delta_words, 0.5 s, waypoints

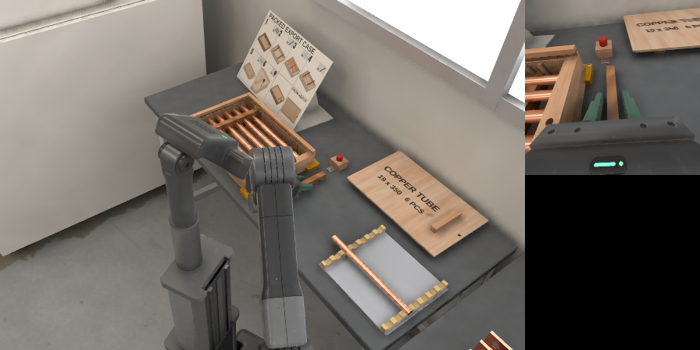R 170 1202 1176, 68 55 48, 58 0 -82, 34. Base. Camera 1225, 2 70 71, 100 -3 0

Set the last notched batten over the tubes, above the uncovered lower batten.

R up 4 tipaway 0 close 34
